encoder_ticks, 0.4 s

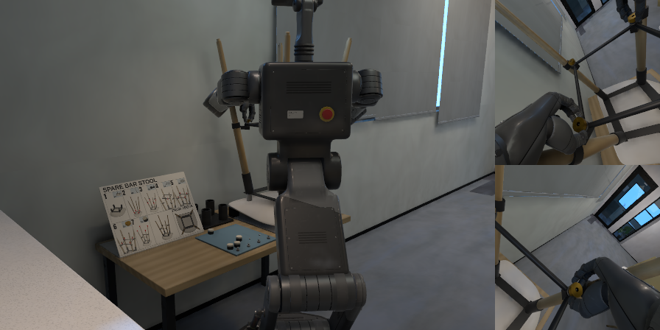R joints 69 10 -39 63 7 -102 61, 655 -199 1048, 0 -3 -100, 74 -68 2, 24, tips 14 29 124, 24 67 126, 6 68 125, -9 40 60, -21 40 54. L joints 76 13 -40 46 55 -75 -19, 687 145 1046, 0 3 -100, -80 60 2, 23, tips 17 -29 123, 24 -67 125, 6 -66 125, -9 -40 61, -21 -40 55. Torso joints 344. Base. Camera -1428 278 1266, 98 -6 -21, -6 -100 0
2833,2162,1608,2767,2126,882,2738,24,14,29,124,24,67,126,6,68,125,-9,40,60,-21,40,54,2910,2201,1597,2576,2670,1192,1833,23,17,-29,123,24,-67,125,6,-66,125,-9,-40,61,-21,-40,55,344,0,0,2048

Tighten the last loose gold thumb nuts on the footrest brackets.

2790,2258,1651,2865,2343,1037,2357,29,14,26,124,24,70,126,6,70,125,-10,40,60,-21,40,55,2880,2190,1538,2707,2399,1128,2375,26,16,-28,124,24,-69,125,6,-69,125,-10,-40,61,-21,-39,56,344,0,0,2048
